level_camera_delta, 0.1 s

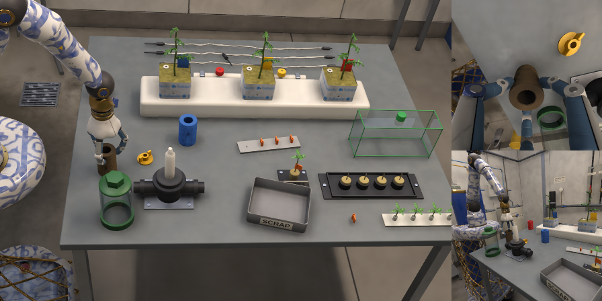R -234 1248 1173, 1 100 0, 75 -1 -66, 48, tips 0 -32 146, 27 15 146, -28 17 147. Base. Camera 1326, 6 72 69, 100 -9 0

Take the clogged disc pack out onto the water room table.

R500500499500500500502t500499500i501501500m500500500 B500500500
